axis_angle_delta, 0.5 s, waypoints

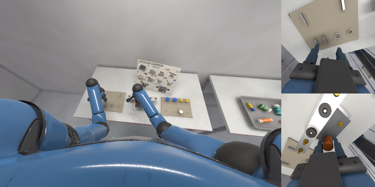R 464 66 117, 0 0 -100, -67 -74 0, 38. L 457 383 143, 0 0 -100, -50 -87 0, 59. Base. Head 6 59. Camera 98 7 894, 51 5 -86, 10 -99 0

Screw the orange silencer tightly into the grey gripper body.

right position: 0.0 0.0 0.0; rotation: 0.00 0.01 1.00 63.1
left position: 0.0 0.0 0.0
base: 0.0 0.0 0.0
